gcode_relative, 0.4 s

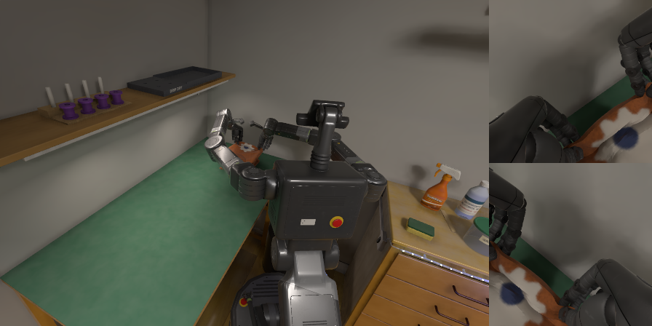R 652 96 91, 6 18 -98, 96 -28 1, 0, tips 16 39 124, 22 52 126, 4 55 123, -12 48 122, -28 50 109. L 716 218 92, -9 -14 -99, -81 58 -1, 2, tips 16 -36 125, 22 -53 126, 5 -54 126, -13 -47 122, -28 -49 110. Base. Camera -639 358 776, 84 -12 -52, -9 -99 8

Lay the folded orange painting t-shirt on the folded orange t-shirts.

T1 G91 G1 X1.1 Y-0.7 Z-1.8 A0.0 B0.5 C0.0 S0.0
T2 G91 G1 X1.4 Y-1.5 Z-1.4 A0.2 B0.3 C0.0 S0.0
